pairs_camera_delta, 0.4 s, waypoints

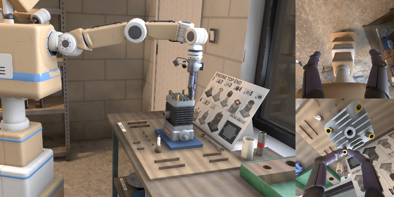R 183 -20 1209, -4 96 27, 32 -24 92, 6, tips 0 -12 145, 0 11 146. L -546 -133 1584, -4 96 26, 98 9 -16, 126, tips 0 75 146, 0 -74 147. Base. Camera 529, 4 -96 -27

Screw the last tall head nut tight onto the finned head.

R: position x=+0 y=+0 z=+0 rotation rx=-0.1 ry=+2.4 rz=+0.9 grip=-6 thumb thumb_x=+0 thumb_y=+28 thumb_z=-17 index index_x=+0 index_y=-40 index_z=-28 | L: position x=+0 y=+0 z=+0 | base forward=+0 left=+0 turn_left=+0.0
